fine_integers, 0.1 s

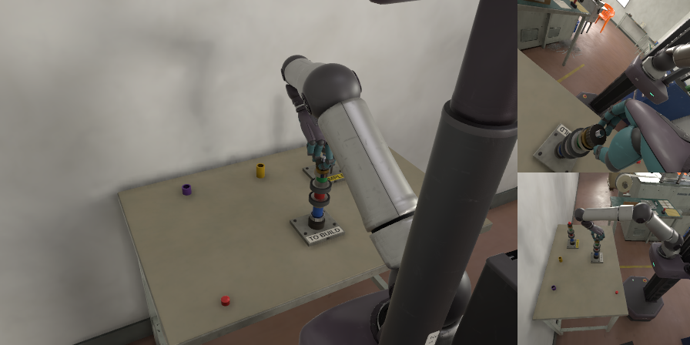R 564 -86 992, 0 1 -100, -99 -15 0, 24, tips 13 28 124, 22 70 125, 6 63 123, -10 43 56, -22 42 51. Camera -259 401 1605, 77 -30 -57, -35 -94 1
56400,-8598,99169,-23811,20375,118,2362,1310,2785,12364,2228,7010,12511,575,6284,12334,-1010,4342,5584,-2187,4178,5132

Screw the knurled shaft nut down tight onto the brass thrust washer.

56494,-9257,99207,-23821,20484,75,2314,1309,2628,12364,2277,7116,12510,524,6385,12333,-1022,4371,5559,-2147,4176,5135
